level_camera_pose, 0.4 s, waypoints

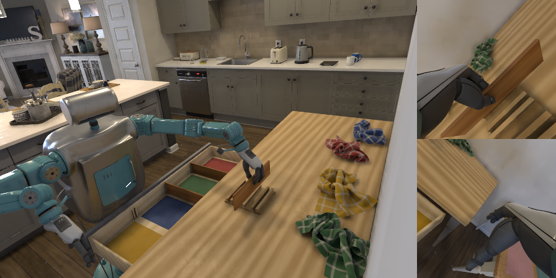R -473 633 598, 0 100 0, 82 0 -58, 96, tips 15 -12 123, 21 106 124, 4 106 125. L 117 644 919, 0 100 1, -75 0 67, 3, tips 16 -37 125, 21 -55 125, 4 -54 126. Base. Camera 1616, -5 43 90, 99 11 0
R382658400500600500582500442096t500500500i500500500m500500500 L529661480500600501425500567003t500500500i500500500m500500500 B500500500

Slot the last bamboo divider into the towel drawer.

L495661484500600501462499592000t500486495i499508497m500506497
